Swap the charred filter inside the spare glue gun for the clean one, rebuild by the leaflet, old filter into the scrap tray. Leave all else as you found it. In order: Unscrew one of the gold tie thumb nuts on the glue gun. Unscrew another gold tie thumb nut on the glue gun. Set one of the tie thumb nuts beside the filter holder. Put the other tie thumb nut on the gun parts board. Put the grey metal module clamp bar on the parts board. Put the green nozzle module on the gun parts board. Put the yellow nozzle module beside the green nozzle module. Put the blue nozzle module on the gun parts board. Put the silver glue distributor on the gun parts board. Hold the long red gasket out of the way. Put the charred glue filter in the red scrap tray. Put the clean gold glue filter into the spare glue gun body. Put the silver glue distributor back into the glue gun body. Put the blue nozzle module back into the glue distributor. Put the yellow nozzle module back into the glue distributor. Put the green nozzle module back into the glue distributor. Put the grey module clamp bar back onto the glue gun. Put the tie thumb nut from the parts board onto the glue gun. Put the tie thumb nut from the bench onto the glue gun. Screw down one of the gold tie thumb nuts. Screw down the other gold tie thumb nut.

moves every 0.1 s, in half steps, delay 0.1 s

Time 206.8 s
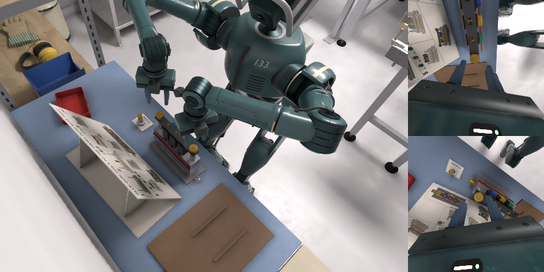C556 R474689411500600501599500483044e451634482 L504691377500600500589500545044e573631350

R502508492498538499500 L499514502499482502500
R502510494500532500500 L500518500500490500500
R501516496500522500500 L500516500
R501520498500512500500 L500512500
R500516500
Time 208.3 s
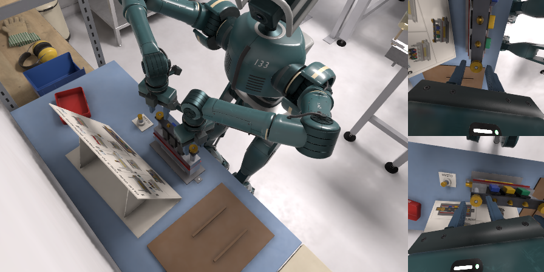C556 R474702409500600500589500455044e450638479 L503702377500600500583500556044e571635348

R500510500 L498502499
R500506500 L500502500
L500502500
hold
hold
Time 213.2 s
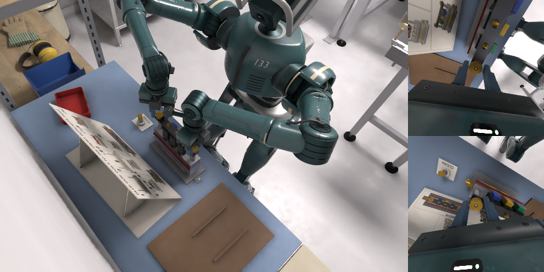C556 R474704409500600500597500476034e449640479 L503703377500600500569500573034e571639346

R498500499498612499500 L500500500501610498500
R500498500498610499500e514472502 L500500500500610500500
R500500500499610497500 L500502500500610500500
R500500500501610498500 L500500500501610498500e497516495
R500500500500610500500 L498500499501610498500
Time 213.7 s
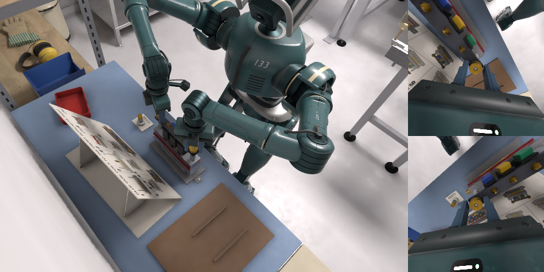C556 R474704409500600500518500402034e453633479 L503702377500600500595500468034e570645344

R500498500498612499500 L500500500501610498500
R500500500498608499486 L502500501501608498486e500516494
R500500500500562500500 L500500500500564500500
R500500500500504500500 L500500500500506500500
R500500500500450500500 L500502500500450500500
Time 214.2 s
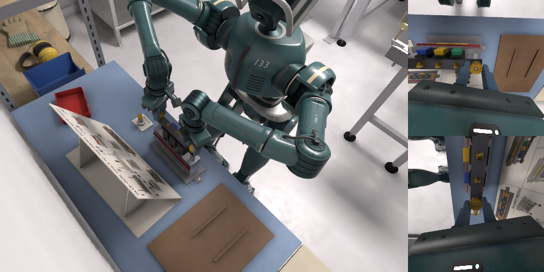C556 R474704409500600500453500412025e455629479 L503702377500600500554500416027e570649343

R500500500502412501500e487518500 L500500500500410500500e503484505
R500500500502394501500 L500500500500392500500
R500500500502390501500 L500500500499388502504
R500500500502388501500 L500500500499390502500e504478508
R502500501502388501500 L500500500499390502500
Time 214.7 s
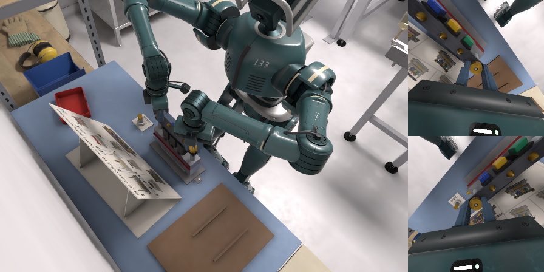C556 R474704409500600500545500411025e451635479 L503702377500600500600500496027e571644344

R502500501502390501500e490520499 L500500500500390500500
R502500501501390503500 L501500498500390500500
R501500503501388503500 L501500498497388501500e503476509
R501500503502388501500 L500500500498388499500
R501500503502390501500 L500500500498390499500
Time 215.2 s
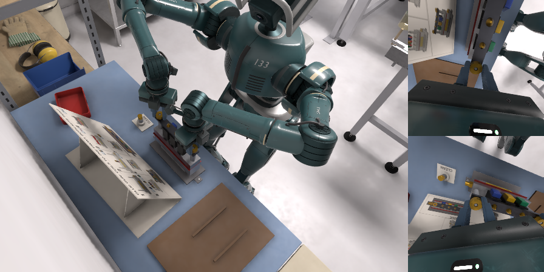C556 R474704409500600499599500484025e449640479 L503702377500600500562500578027e571639346

R499500502501390503500e495514496 L502500501499390502500e502474513
R499500502501390503500 L502500501497390501500
R499500502501390503500 L502500501498390499500
R499500502501388503500 L502500501500390500500e501472517
R499500502501388503500 L502500501500388500500
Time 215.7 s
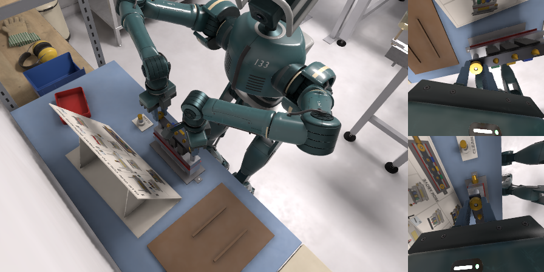C556 R474704409501600500555500583025e446647479 L503702377500600500454500589027e572631350

R500500500501390503500e497512497 L502500501498388499500
R500500500501390503500 L502500501498390499500
R500500500501388503500 L502500501500390500500
R500500500500388500500e496512499 L501500503500390500500e498468527
R500500500502390501500 L501500503500390500500
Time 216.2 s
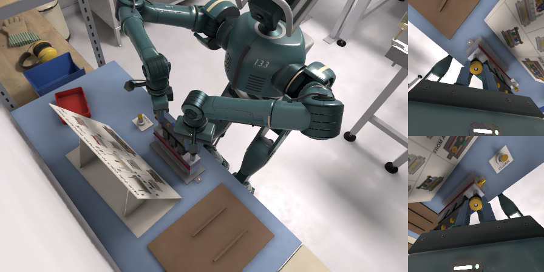C556 R474704409500600500465500594025e446650478 L503702377500600500401500515027e572626354

R500500500501394503500 L501500503500392500500
R500500500499426502500 L501500503500428500500
R500500500500470500500 L501500503500472500500
hold
hold
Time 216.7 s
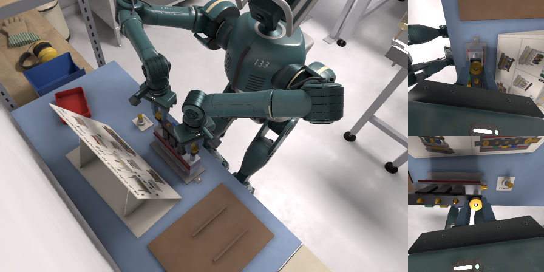C556 R474704409500600500416500554025e445653478 L503702377500600500412500452027e571619360

L500500500500500500500
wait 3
R500500500500512500510 L500500500500514500510
R500500500500530500509 L500500500500532500507
R500500500500564500500 L500500500501564498500
R502500501500594500500 L500500500501594498500
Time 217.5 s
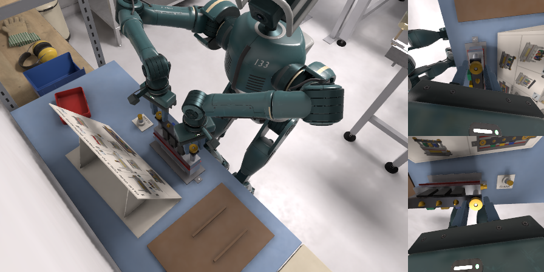C556 R474704409500600500422500563034e445653478 L503702377500600500407500462035e571620359

R500500500498608499500e503484503 L498500499500608500500
R500500500499610497500 L500500500502610501500
R500500500499610497500 L500500500502610501500
R500500500500610500500e506482502 L500500500500610500500
R500500500500610500500 L500500500500610500500e500522487
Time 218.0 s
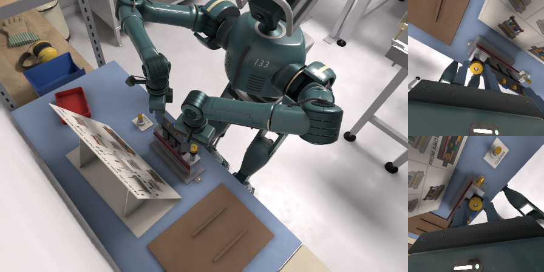C556 R474704409500600500518500598034e446648478 L503702377500600500423500564034e572630351

R500500500498610499500 L500500500500610500500
R500500500498612499500 L500500500500610500500
R500500500499612497500e506482502 L500502500501610498500
R500500500499610497500 L500502500501610498500
R500500500500610500500 L500500500500610500500
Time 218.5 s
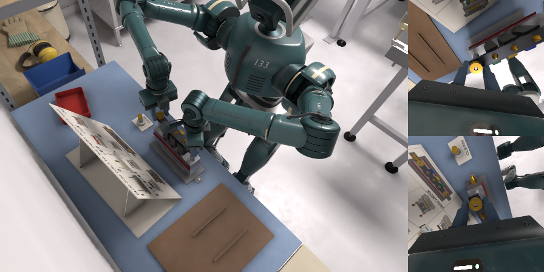C556 R474704409500600500590500543034e447644479 L503702377500600500506500600034e571636348

R500500500500610500500e508478501 L500500500502612501500e501520490
R500498500498610499500 L500500500502612501500
R500500500498610499500 L500500500500610500500
R500500500499610497500e510478501 L500500500501610498500
R498500499499612497500 L500500500501610498500
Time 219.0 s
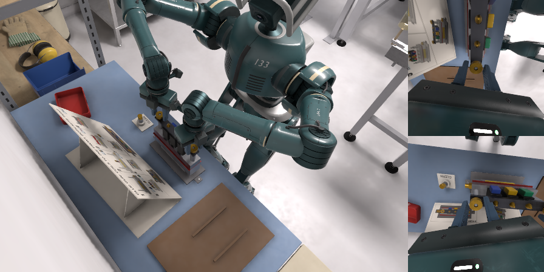C556 R475704409500600500576500435034e450638479 L503702377500600500594500535034e571643344

R500500500500612500500 L500500500500610500500e497516495
R500500500500610500500 L500502500500610500500
R500500500498610499500e516472501 L500500500500610500500
R500500500498610499500 L500500500501610498500
R500498500501600498486 L500500500501602498486e497512497
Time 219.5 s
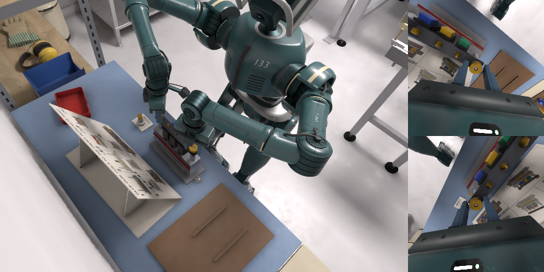C556 R474704409500600500482500402034e454631479 L503702377500600500578500437034e570648343

L500500500500552500500
R500500500500494500500 L500500500500494500500
R500500500499440502500 L500500500500442500500
R500500500500406500500 L500500500500406500500
R500500500500392500500 L500500500500390500500e502480507
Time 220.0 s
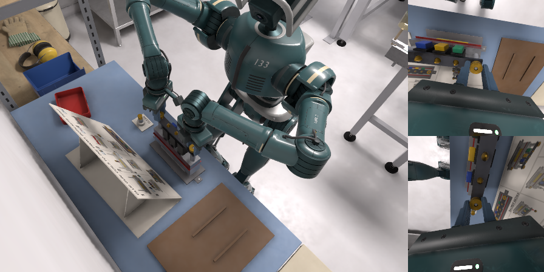C556 R474703409500600500478500403025e453632479 L503702377500600500574500433027e570648343

R500500500499390502500 L500500500500388500504
R500500500499390502500e489520501 L500500500498390499500
R502500501501388503500 L500500500497390501500
R502500501501388503500 L500500500499390502500e504478508
R502500501502390501500 L500500500499390502500
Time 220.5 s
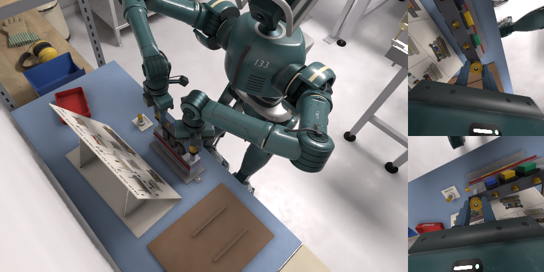C556 R474703409500600500565500424025e450637479 L503702377500600500598500521027e571643345

R502500501502390501500 L500500500499390502500
R501500503502388501500e492516498 L500500500500388500500e501476511
R501500503501388503500 L500500500498388499500
R499500502501390503500 L500500500498390499500
R499500502502390501500 L500500500497390501500
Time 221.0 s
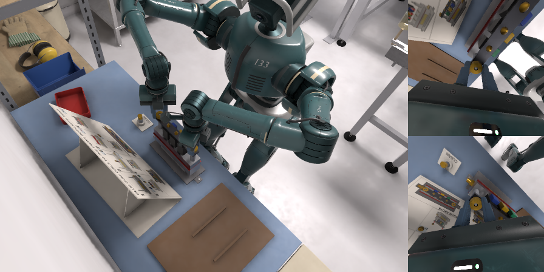C556 R474703409500600499598500519025e448643479 L503702377500600500531500595027e571637347

R500500500501390503500 L500500500497390501500e501472515
R500500500501390503500 L500500500498390499500
R500500500501388503500e499508497 L500500500498388499500
R500500500501388503500 L500500500498388499500e500470521
R500500500501390503500 L500500500498390499500
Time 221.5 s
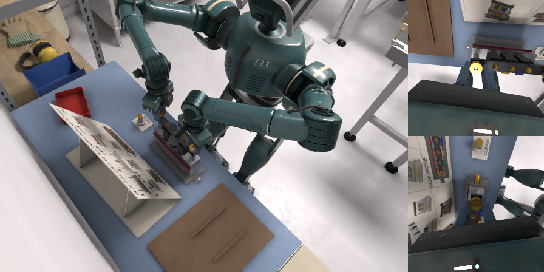C556 R474703409500600500523500597025e446648478 L503702377500600500426500567027e572629352

R500500500502390501500 L500500500498390499500
R500500500502388501500 L500500500498390499500
R500500500502388501500 L500500500498390499500e497466530
R500500500502398501500 L500500500500396500500
R500500500500436500500 L500500500500436500500
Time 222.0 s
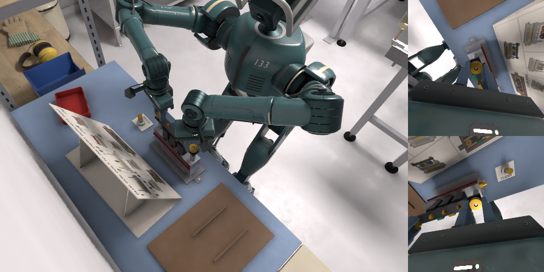C556 R474703409500600500428500569025e445653478 L503702377500600500405500470027e571621359

L500500500500478500500
R500502500499496502500
hold
hold
R500502500500512500510e502490501 L500500500500512500510
